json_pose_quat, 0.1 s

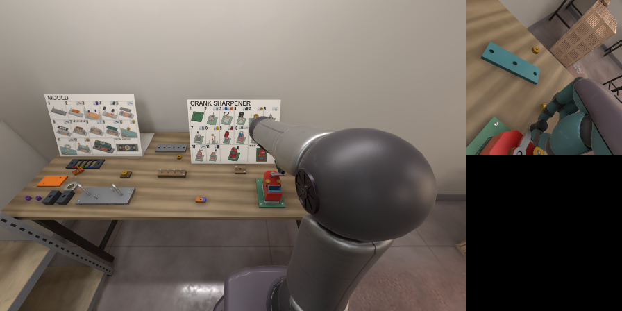R 454 -38 912, -2 0 -100, 15 -99 -1, 2, tips 16 35 124, 16 60 125, 7 45 63, -10 43 56, -22 42 51. Base. Head 0 45. Camera 23 154 1417, 71 0 -71, 0 -100 0
{"arm": {"position": [0.454, -0.038, 0.912], "rotation": [0.002, -0.997, -0.075, 0.010], "gripper": 0.002, "thumb": [0.016, 0.035, 0.124], "index": [0.016, 0.060, 0.125], "middle": [0.007, 0.045, 0.063], "ring": [-0.010, 0.043, 0.056], "little": [-0.022, 0.042, 0.051]}, "base": [0.000, 0.000, 0.000], "head": [0.001, 0.782]}

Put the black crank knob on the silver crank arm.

{"arm": {"gripper": 0.000, "thumb": [0.016, 0.038, 0.123], "index": [0.016, 0.057, 0.124], "ring": [-0.010, 0.042, 0.056], "little": [-0.021, 0.041, 0.051]}}
